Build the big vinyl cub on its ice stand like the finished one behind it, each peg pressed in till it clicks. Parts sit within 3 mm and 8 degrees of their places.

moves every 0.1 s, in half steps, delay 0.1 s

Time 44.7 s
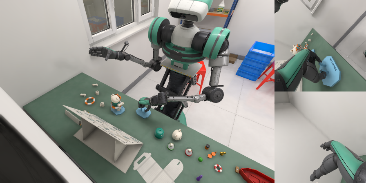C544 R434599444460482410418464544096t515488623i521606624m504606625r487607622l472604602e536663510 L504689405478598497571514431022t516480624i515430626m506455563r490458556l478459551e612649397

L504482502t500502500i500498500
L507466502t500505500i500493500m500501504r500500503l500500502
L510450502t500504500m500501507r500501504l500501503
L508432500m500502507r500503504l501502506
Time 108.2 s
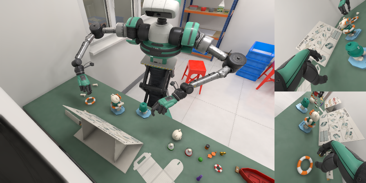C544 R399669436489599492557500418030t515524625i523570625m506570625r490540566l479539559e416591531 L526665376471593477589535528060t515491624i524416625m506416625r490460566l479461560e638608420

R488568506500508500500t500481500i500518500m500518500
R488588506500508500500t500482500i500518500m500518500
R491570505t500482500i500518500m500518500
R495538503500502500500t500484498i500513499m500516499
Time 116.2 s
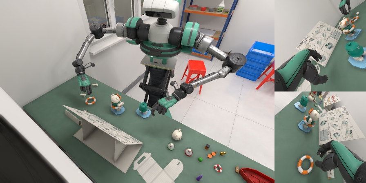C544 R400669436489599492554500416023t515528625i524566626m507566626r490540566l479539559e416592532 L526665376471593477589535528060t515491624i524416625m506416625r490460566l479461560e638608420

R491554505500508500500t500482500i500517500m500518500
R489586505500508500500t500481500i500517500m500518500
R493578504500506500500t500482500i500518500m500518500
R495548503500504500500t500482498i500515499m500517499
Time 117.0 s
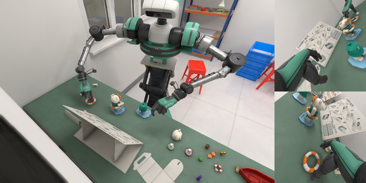C544 R398684437489599493548500413096t515488623i524605625m507605625r490540566l479539559e416595527 L526665376471593477589535528060t515491624i524416625m506416625r490460566l479461560e638608420

hold
R496504502
R495510503500498500500
R495522503
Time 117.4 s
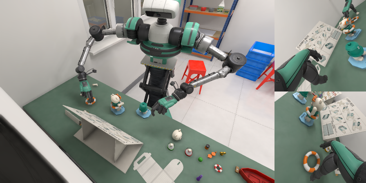C544 R397685437488599493549500413096t515488623i524604625m507606625r490540566l479539559e416595527 L526665376471593477589535528060t515491624i524416625m506416625r490460566l479461560e638608420

R496532502500496500500
R496538502
R498536501
R500526500
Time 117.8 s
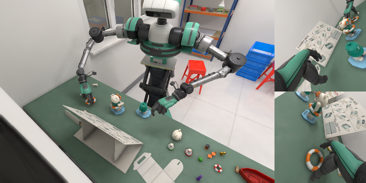C544 R397691437489599493550500414096t515488623i524604625m507606625r490540566l479539559e415597524 L526665376471593477589535528060t515491624i524416625m506416625r490460566l479461560e638608420

R498516501
R500508500
hold
R500500500
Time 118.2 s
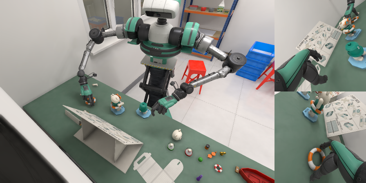C544 R397695437489599493550500414096t515488623i524604625m507606625r490540566l479539559e415599522 L526665376471593477589535528060t515491624i524416625m506416625r490460566l479461560e638608420

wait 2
Rt500504501i500495500m500494500
hold
Rt500505501i500497500m500495500
Rt500507500m500494500
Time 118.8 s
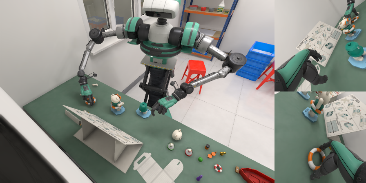C544 R396695437489599493550500414092t515491624i523596627m507601625r490540566l479539559e415599522 L526665376471593477589535528060t515491624i524416625m506416625r490460566l479461560e638608420

Rt500506500
Rt500505500i500505498m500495500
Rt500506500i500508497m500495500
Rt500506500m500495500
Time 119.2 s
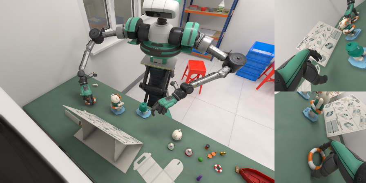C544 R396694437489599493550500414083t515498624i523596627m507595625r490540566l479539559e415599522 L526665376471593477589535528060t515491624i524416625m506416625r490460566l479461560e638608420

Rt500501500m500495500
Rt500506501i501503499m500496500
Rt500513501i500499500m500494500r500500498l500501498
Rt500521501i500496501m500492500r500500497l501500497
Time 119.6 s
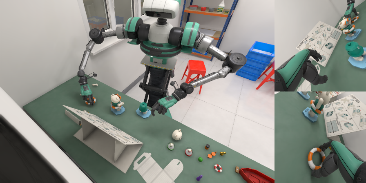C544 R396694437489599493550500414081t515500624i523598627m507593625r490540566l479539559e415599522 L526665376471593477589535528060t515491624i524416625m506416625r490460566l479461560e638608420

Rm500490500l501500497
Ri500497501r500500497l501501498
Rt501515500i500498501r500500497l500500498
Rt501508500i500501500m500493500l500500498
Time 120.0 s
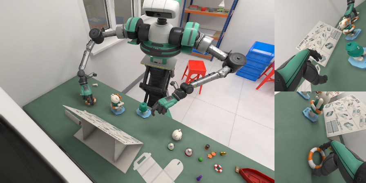C544 R396694437488599493550500414077t515503625i523597627m506594625r491540562l479540556e415599522 L526665376471593477589535528060t515491624i524416625m506416625r490460566l479461560e638608420

Rt500505500i500502499m500494500r500501498l500500498
R500500500
R500488500
R500472500i500503499m500495500r499501501l500500501e499486512
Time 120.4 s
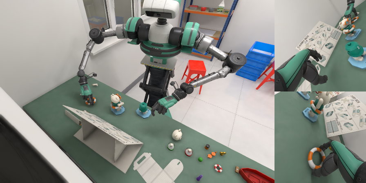C544 R396694437489599493550500414078t515502625i523596627m506593625r491541560l479540554e415599522 L526665376471593477589535528060t515491624i524416625m506416625r490460566l479461560e638608420

R504444498t500506500i500503499e499472521
R512420496t500506500i500502499m500498500
R523394493499498498500t500506500i500500499m500497500
R526408493500498500500t500501500i501505498m500495500r500499505l500499505
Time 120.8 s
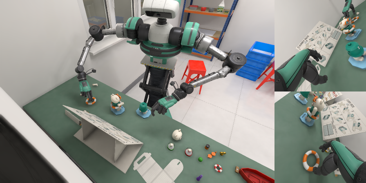C544 R398682437488599493550500414066t515510625i523594628m506588625r490541561l479540555e415595526 L525665376471593477589535528060t515491624i524416625m506416625r490460566l479461560e638608420

R515446494t500502500i501506498m500495500
R505484497t500502500i501507498m500495500
Ri500505498m500495500
Rt500503500i500505498m500495500
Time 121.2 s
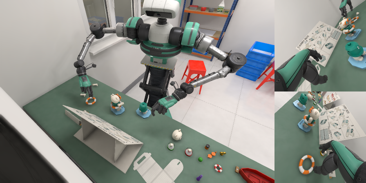C544 R401672436488599493551500414061t515513625i523595627m506582625r490540566l478539559e416592532 L526665376471593477589535528060t515491624i524416625m506416625r490460566l479461560e638608420

Rm500495500
Rt500503500i501509498m500495500
Rm500495500
Rt500503500m500495500
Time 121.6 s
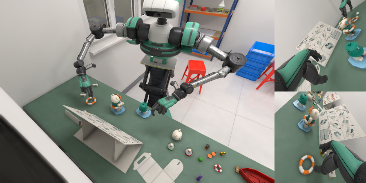C544 R401672436488599493551500414056t515516625i523598627m506576625r490540566l478539560e416592531 L526665376471593477589535528060t515491624i524416625m506416625r490460566l479461560e638608420

Rt500503500i500504499m500495500
Rt500503500m500495500
Rt500503500m500495500
Rt500503500m500495500
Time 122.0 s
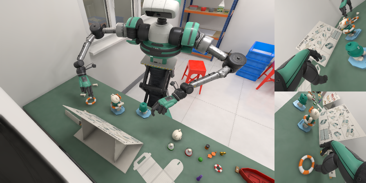C544 R401672436488599493551500414053t515519625i524603625m506570625r490540566l478539560e416592531 L526665376471593477589535528060t515491624i524416625m506416625r490460566l479461560e638608420

Rt500503500m500495500
Rt500503500m500495500
Rt500504500m500495500
Rm500495500
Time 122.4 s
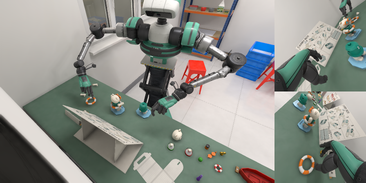C544 R401672436488599493551500414046t515522625i524604625m506563625r490540566l478539560e416592531 L526665376471593477589535528060t515491624i524416625m506416625r490460566l479461560e638608420

Rt500504500m500495500
Rt500504500m500495500
Rt500504500m500495500
Rt500505500m500495500
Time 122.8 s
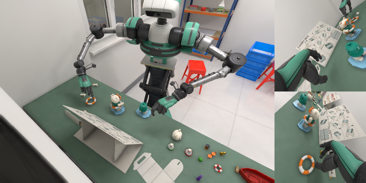C544 R401672436488599493551500414039t515527625i524604625m506557626r490540566l478539560e416592531 L526665376471593477589535528060t515491624i524416625m506416625r490460566l479461560e638608420

Rt500504500m500495500
Rt500504500m500495500
Rt500505500
hold
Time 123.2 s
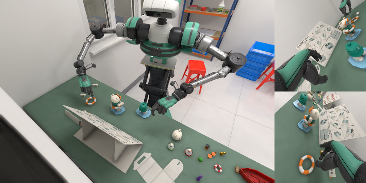C544 R401672436488599493551500414031t516532625i524604625m506551626r490540566l478539560e416592531 L526665376471593477589535528060t515491624i524416625m506416625r490460566l479461560e638608420

Rt499505500
Rt499505500
Rt500505500
Rt500505500
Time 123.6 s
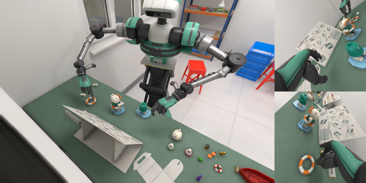C544 R401672436488599493551500414024t515538625i524604625m506550626r490540566l478539560e416592531 L526665376471593477589535528060t515491624i524416625m506416625r490460566l479461560e638608420

Rt500503499i500498501
Rt501509497i500494502m500496498r500500499l501500499
Rt500503499i500498500m500500499r500500501l501500500
Ri500498500
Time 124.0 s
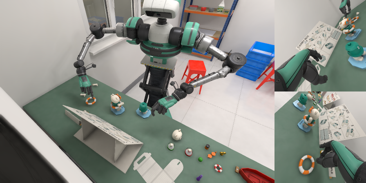C544 R401672436488599493551500414018t516542624i524600626m507550626r490540565l479539559e416592531 L526665376471593477589535528060t515491624i524416625m506416625r490460566l479461560e638608420

Ri500500499r500500501
Ri500502499m500499500
Ri500504498
hold
R500496500t499489501i501473498m500514500
R500484500t499478500i501479499m501521500
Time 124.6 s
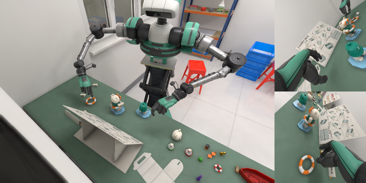C544 R401672436488599493551500414016t516542624i523595627m507551626r490540566l479539560e416592531 L526665376471593477589535528060t515491624i524416625m506416625r490460566l479461560e638608420

R500474500t500474500i500489498m500526500
R498476501500502500500t500476499i500510498m500523499
R496496502500504500500t500479500i500516499m499520500
R493542504500508500500t500481500i500517499m499518500
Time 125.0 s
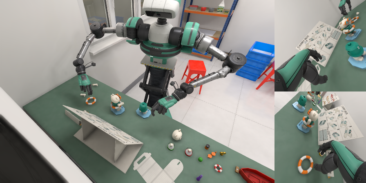C544 R401669436488599493551500414047t515517625i524579626m507578626r490540566l479539560e416592533 L526665376471593477589535528060t515491624i524416625m506416625r490460566l479461560e638608420

R491582505500510500500t500481500i500518500m500518500
R492582506500508500500t500483498i500515499m500516500
R495554503500506500500i500509498
R496526502
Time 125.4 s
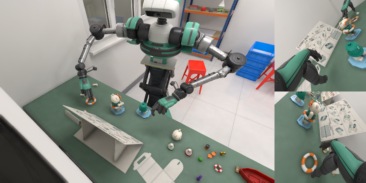C544 R399680437488599494546500411094t515492624i524602626m506601626r490540566l479539560e416594530 L526665376471593477589535528060t515491624i524416625m506416625r490460566l479461560e638608420

R501512502
hold
R500500500
hold
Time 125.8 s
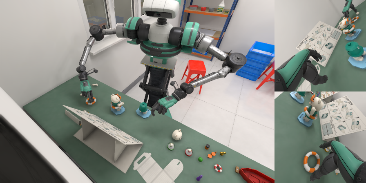C544 R399684437488599494545500411096t515488623i524601626m506606626r490540566l479539560e416595528 L526665376471593477589535528060t515491624i524416625m506416625r490460566l479461560e638608420

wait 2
R497504499
R494510501500498500500
R492522502500496500500
R492530502
R495536498
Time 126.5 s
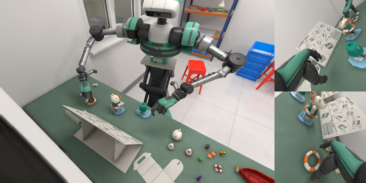C544 R398686437488599494546500411096t515488623i524601626m506606626r490540566l479539560e416596527 L526665376471593477589535528060t515491624i524416625m506416625r490460566l479461560e638608420

R497534499
R501528502
R501518502
R500508500
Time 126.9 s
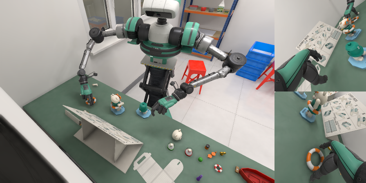C544 R397693437488599494546500411096t515488623i524601626m506606626r490540566l479539560e415598524 L526665376471593477589535528060t515491624i524416625m506416625r490460566l479461560e638608420

hold
hold
hold
Rt500505502i500498500m500496500
Ri500498500
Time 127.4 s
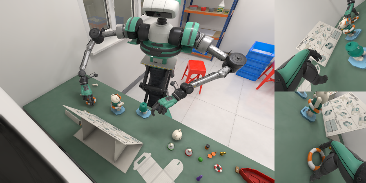C544 R397694437488599493546500411096t515488623i524601626m506606626r490540566l479539560e416599523 L526665376471593477589535528060t515491624i524416625m506416625r490460566l479461560e638608420

Ri500499499
Rt500505500i500503498m500496499
Rt500504500i500504498
Rt500504500i500505498m500496500
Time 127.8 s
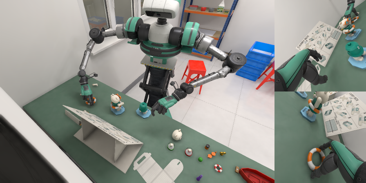C544 R397694437488599493546500411088t515495625i523595627m506600625r490540566l479539560e416599523 L526665376471593477589535528060t515491624i524416625m506416625r490460566l479461560e638608420

Rt500504500i501509498m500495500
Rt500505500m500495500
Rm500495500
Rt500504500i500504499m500495500
